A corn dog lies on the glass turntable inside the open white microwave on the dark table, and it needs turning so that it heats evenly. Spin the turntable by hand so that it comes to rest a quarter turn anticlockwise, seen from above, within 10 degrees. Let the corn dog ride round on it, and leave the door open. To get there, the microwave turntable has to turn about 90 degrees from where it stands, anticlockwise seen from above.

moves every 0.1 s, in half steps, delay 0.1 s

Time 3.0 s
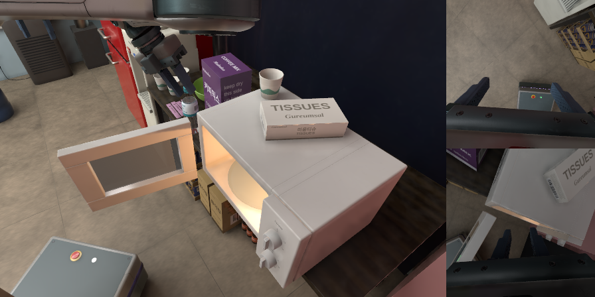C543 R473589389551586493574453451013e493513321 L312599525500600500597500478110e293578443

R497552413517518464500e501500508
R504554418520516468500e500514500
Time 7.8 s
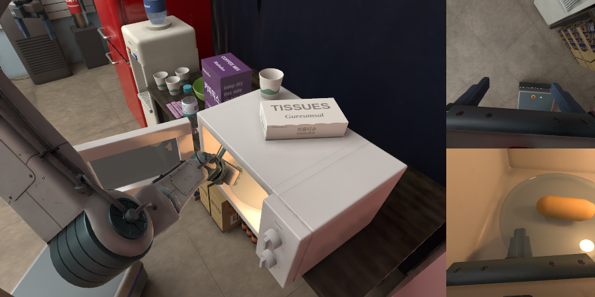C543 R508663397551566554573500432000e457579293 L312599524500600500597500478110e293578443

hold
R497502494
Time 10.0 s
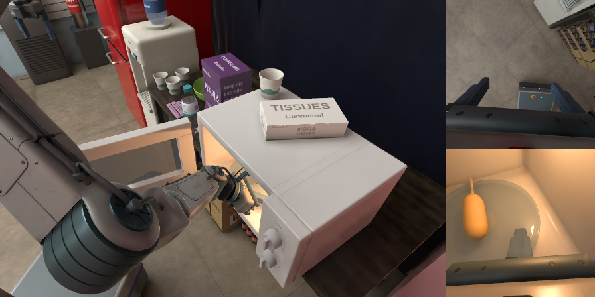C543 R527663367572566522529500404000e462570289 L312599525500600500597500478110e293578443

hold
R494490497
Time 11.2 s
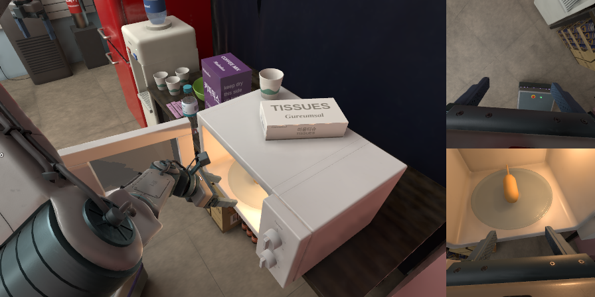C543 R495651367567565534547499412096e461559278 L312599524500600500597500478110e293578443

R432466498504488499500
R458478499
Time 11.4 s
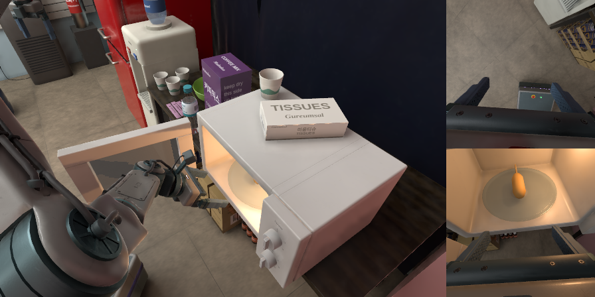C543 R486647367566564539551499414110e458558273 L312599524500600500597500478110e293578443

R480488500502496500500
hold
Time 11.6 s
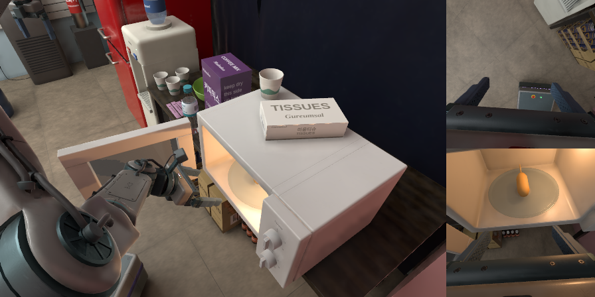C543 R484646367566564540552500415110e458557273 L312599524500600500597500478110e293578443

hold
hold
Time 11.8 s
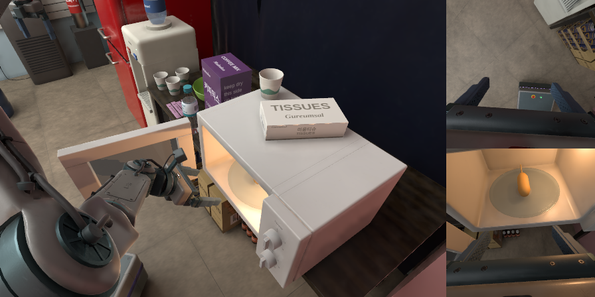C543 R484646367565564540552500415110e458557272 L312599525500600500597500478110e293578443

hold
hold
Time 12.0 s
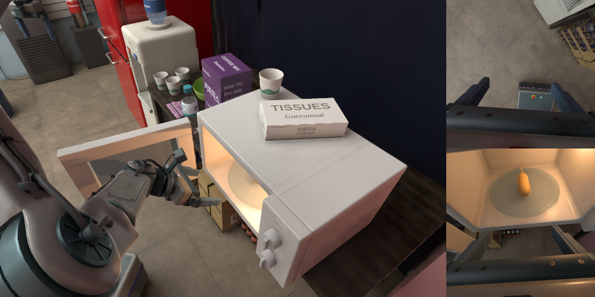C543 R484646367565564540552500415110e458557272 L312599525500600500597500478110e293578443

hold
hold
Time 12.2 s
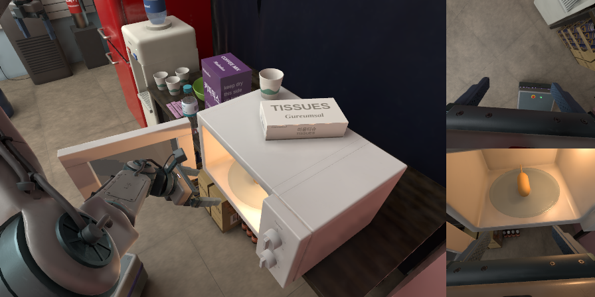C543 R484646367565564540552500415110e458557272 L312599524500600500597500478110e293578443

hold
hold
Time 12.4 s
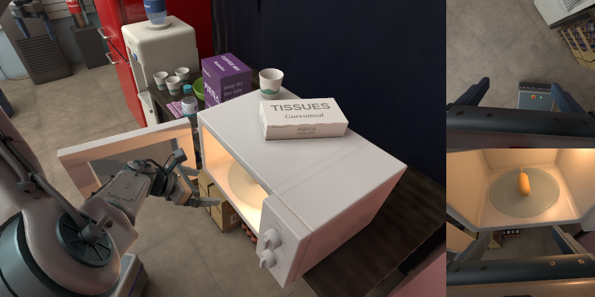C543 R484646367565564540552500415110e458557272 L312599525500600500597500478110e293578443

hold
hold
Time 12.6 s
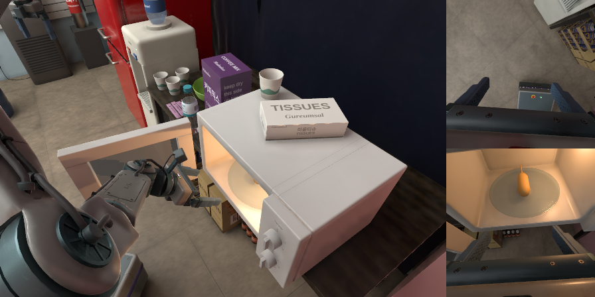C543 R484646367565564540552500415110e458557272 L312599525500600500597500478110e293578443

hold
hold
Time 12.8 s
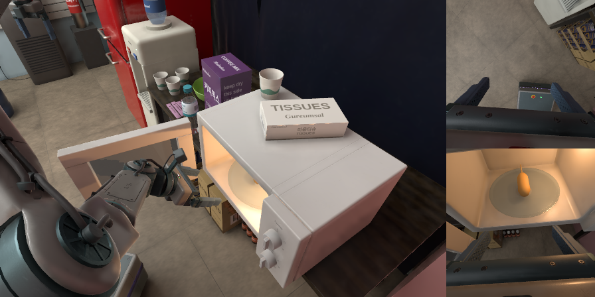C543 R484646367565564540552500415110e458557272 L312599524500600500597500478110e293578443

hold
hold
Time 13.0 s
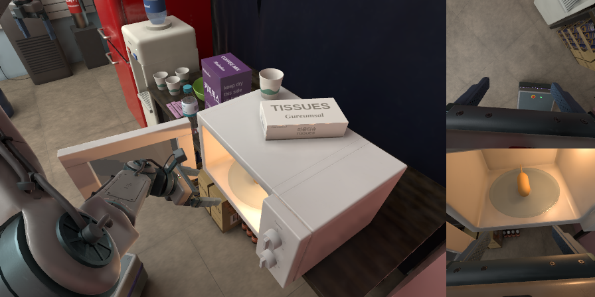C543 R484646367565564540552500415110e458557272 L312599524500600500597500478110e293578443

hold
hold
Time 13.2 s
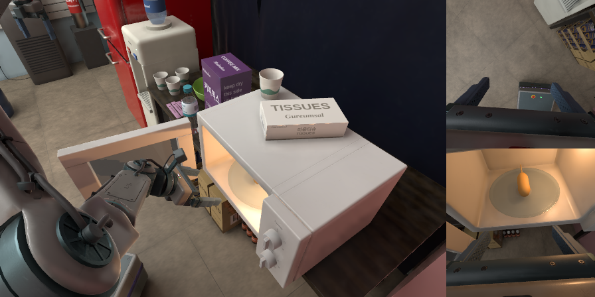C543 R484646367565564540552500415110e458557272 L312599525500600500597500478110e293578443

done
